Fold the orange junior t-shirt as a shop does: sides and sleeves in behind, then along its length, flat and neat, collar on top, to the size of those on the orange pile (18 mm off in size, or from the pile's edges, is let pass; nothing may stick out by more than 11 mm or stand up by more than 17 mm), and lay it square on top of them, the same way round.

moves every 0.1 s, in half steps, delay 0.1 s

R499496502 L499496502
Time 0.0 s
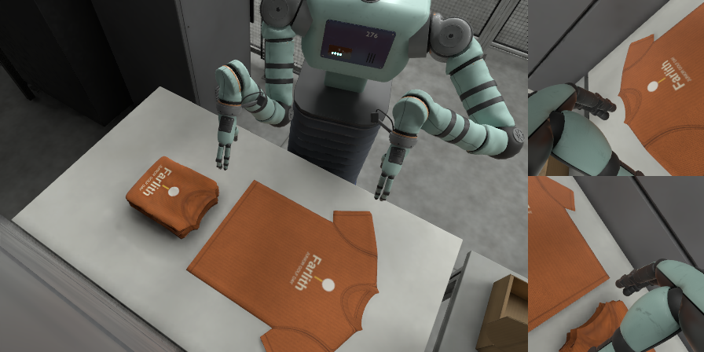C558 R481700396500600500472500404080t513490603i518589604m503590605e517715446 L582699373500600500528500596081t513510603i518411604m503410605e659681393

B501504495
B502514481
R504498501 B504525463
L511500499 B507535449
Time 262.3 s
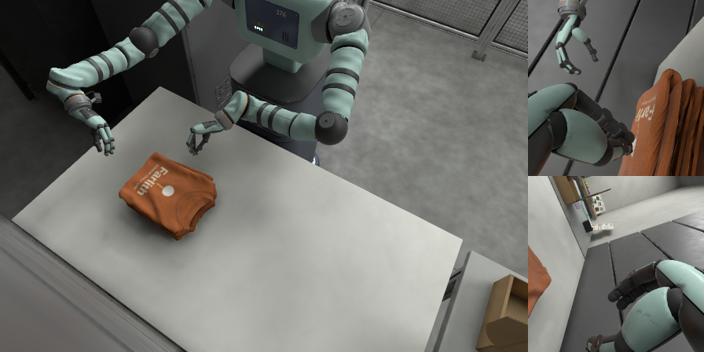C558 R398696394511580440576455453040t513513604i517565605m503566605e412683490 L454725414465578448581553524000t511465604i519459605m504456605e552686405

L533514495504484516500
L532514497504484516500
L531514495504482516500e525534516
L531516493503482518500t501496499i500499500e523530515
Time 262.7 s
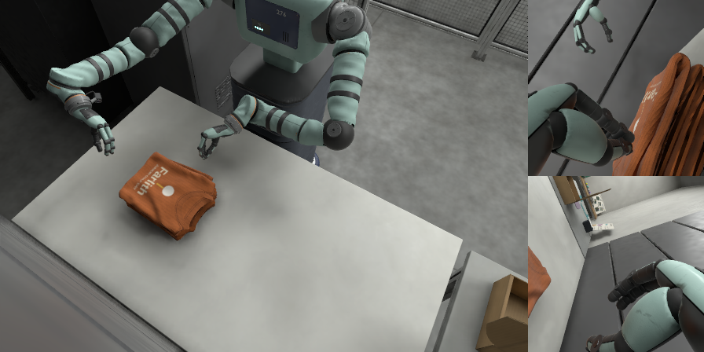C558 R398696394511580440576455453040t513513604i517565605m503566605e412683490 L460728413463576446572560535000t511465604i519459605m504456605e557693408

L531516493505484518500
L531516493506484516500
L529518492506484516500
L529520492506484516500
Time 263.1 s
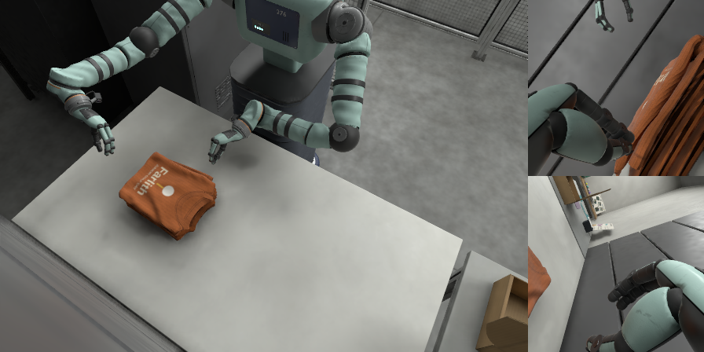C558 R398696394511580440576455453040t513513604i517565605m503566605e412683490 L467733411460573444557567547000t511465604i518459605m504456605e564702413

R501496502 L529518492506484516500
L528516491504484514500t500496498
L516510494502490509500
hold
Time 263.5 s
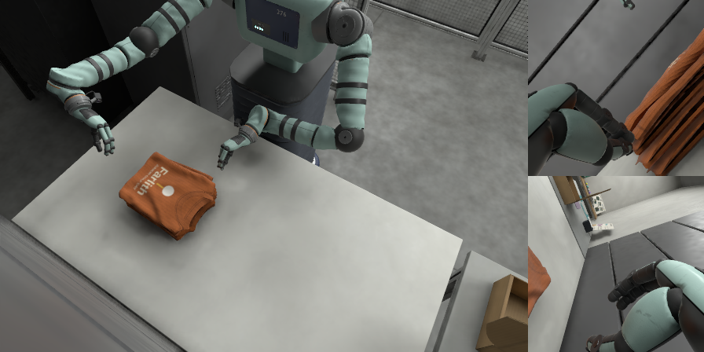C558 R398696394511580440576455453040t513513604i517565605m503566605e412683490 L473737408459571443544570556000t511465604i518459605m504456605e569708417

hold
hold
hold
L487502500500492500500
L473506498501488498500e458516515
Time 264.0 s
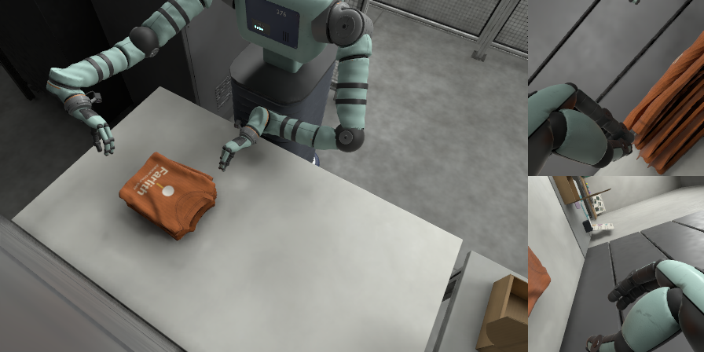C558 R398696394511580440576455453040t513513604i517565605m503566605e412683490 L473737408459570442542571556000t511465604i518459605m504456605e567709418

L466508494500490500500t501496499e457510512
L467506492501494502500e462504508
L474502490501496502500
L482500490501498502500
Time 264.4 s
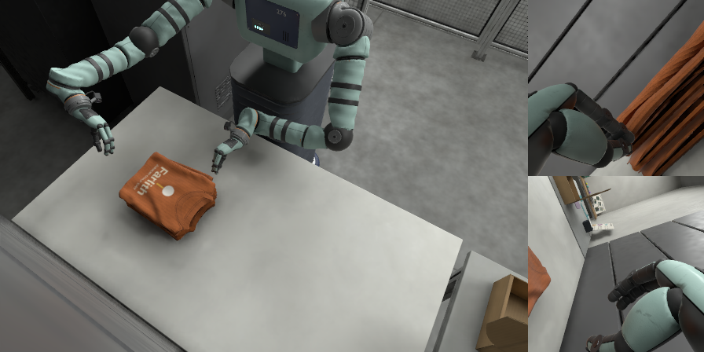C558 R397696394511580440576455453040t513513604i517565605m503566605e412683490 L465740406463571440538571560000t511465604i518459605m504456605e559711420

L490498491
L495498490
L495498490t501489497i500505498m500502499
L494496492t504474488i498515492m500507496
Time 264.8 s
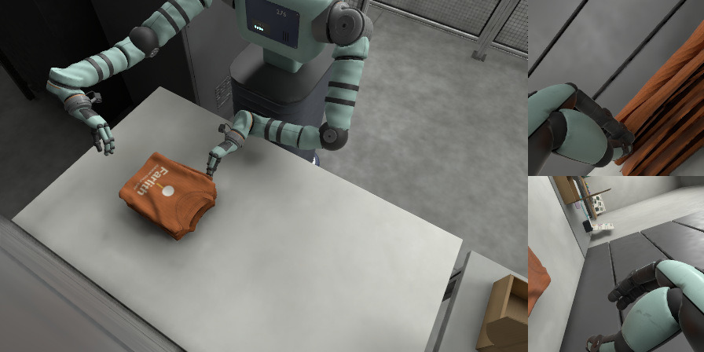C558 R398696394511580440576455453040t513513604i517565605m503566605e412683490 L463740404463571440537571560000t511465604i518459605m504456605e557710420

L496496493t506463478i496522486m500511494
L498496493t507465477i496522485m501511493
L499496496t507468479i498520487
L501498496
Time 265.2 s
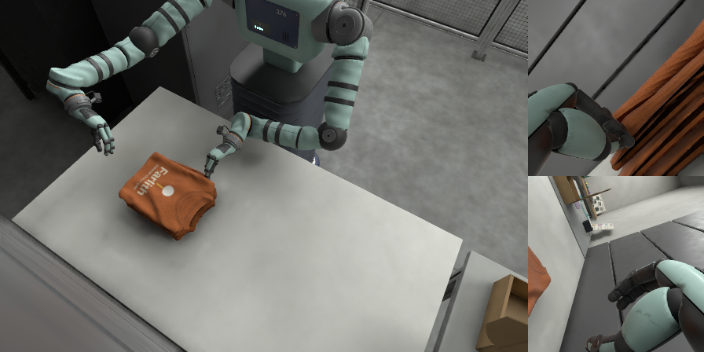C558 R398696394511580440576455453040t513513604i517565605m503566605e412683490 L461740402463571440537571560000t510456602i517466602m504455605e556710420

Li498516489
Lt508474482i498518489
L501496502m503510495
Lt507476483
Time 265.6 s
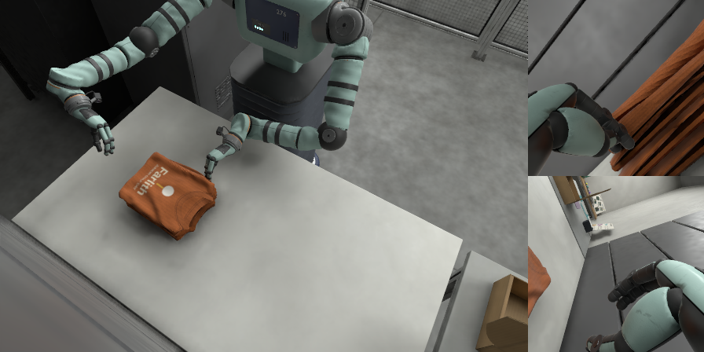C558 R398696394511580440576455453040t513513604i517565605m503566605e412683490 L461740402463571440537571560000t510451599i517464603m501458603e556709419

Li497520487
L503498505t507475483m503510494
L506498508500498500500
L508496515
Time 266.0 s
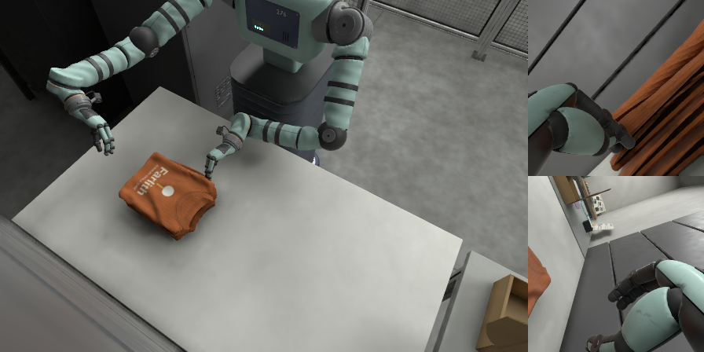C558 R398696394511580440576455453040t513513604i517565605m503566605e412683490 L462740402463571440537571560000t510450599i517465603m502458604e556710420

L508494521
L503492526
L498492529e491506508
L496494528e488504507
